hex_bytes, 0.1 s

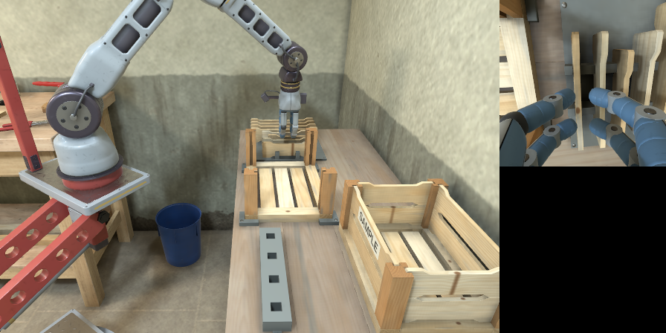R 121 428 1085, 0 99 11, 1 -11 99, 13, tips 18 -15 147, 18 15 146, -18 14 147, -18 -14 146. Base. Camera 522, -1 46 89, 100 1 0

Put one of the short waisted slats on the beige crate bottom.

7F47FC809800800800E47800800800800800800800800800800800800800800800
